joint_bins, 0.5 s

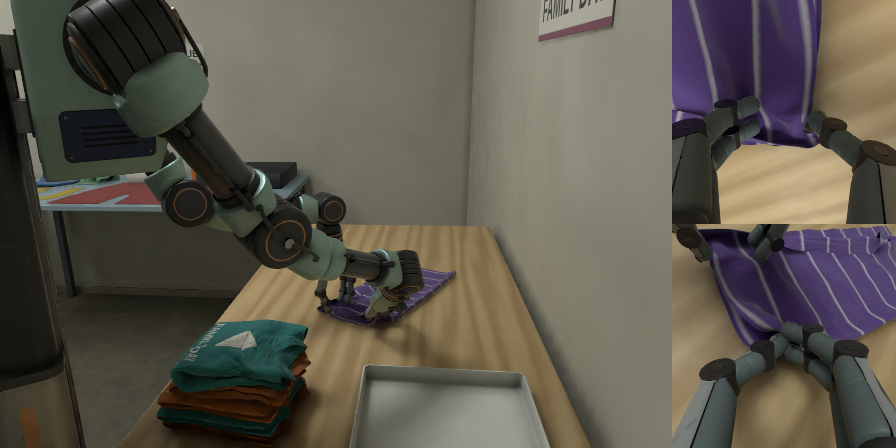R joints 28 -11 39 42 -56 -26, 577 38 38, 22 70 -67, 94 2 33, 0, tips 0 -4 144, 12 5 146, -12 7 146. L joints 19 -9 67 -6 -83 26, 524 150 29, 4 -5 -100, -92 -39 -2, 43, tips 0 31 146, 12 -29 147, -12 -29 147. Torso joints 856. Base. Camera -16 -889 565, 45 85 -28, 88 -47 -3

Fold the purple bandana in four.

128 128 128 128 128 128 0 128 128 128 128 128 128 128 128 128 132 129 119 129 133 129 115 128 133 128 128 123 128 128 122 128 128 128 128 128
